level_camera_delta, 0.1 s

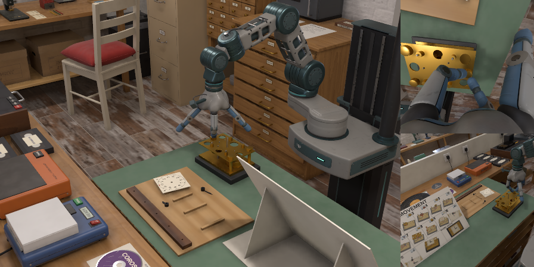R 39 797 1510, 0 100 0, 0 0 100, 8, tips 0 -14 157, 119 0 143, 0 13 157, -119 0 143. Base. Camera 1725, 0 47 88, 100 1 0

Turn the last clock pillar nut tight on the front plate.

R500501500500500500505t500499500i505500495m500502501r495500495 B500500500
